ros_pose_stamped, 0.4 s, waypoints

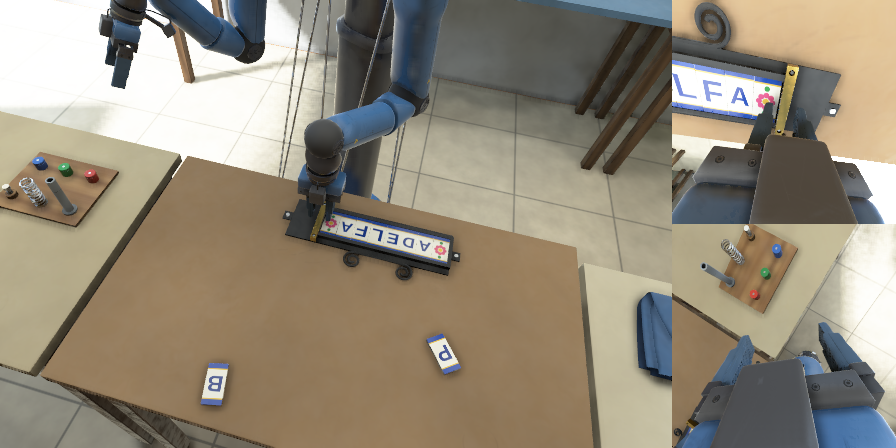R 436 -311 215, 46 -13 -88, -41 -91 -8, 94. L 317 217 39, 0 0 -100, 43 -90 0, 31. Base. Camera 814 622 843, -49 -35 -80, -64 76 6
right_pose: {position: {x: 0.4356, y: -0.3107, z: 0.2154}, orientation: {x: 0.946, y: -0.213, z: 0.246, w: 0.011}}
right_gripper: {position: 0.0940}
left_pose: {position: {x: 0.3168, y: 0.2167, z: 0.0388}, orientation: {x: -0.975, y: -0.223, z: -0.002, w: 0.002}}
left_gripper: {position: 0.0313}
base: {forward: 0.0000, left: 0.0000, turn_left: 0.000}

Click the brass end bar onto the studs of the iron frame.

right_pose: {position: {x: 0.4356, y: -0.3107, z: 0.2153}, orientation: {x: 0.946, y: -0.213, z: 0.246, w: 0.011}}
left_pose: {position: {x: 0.3570, y: 0.1861, z: 0.0879}, orientation: {x: -0.970, y: -0.222, z: -0.087, w: -0.048}}
left_gripper: {position: 0.0803}
base: {forward: 0.0001, left: -0.0001, turn_left: 0.000}
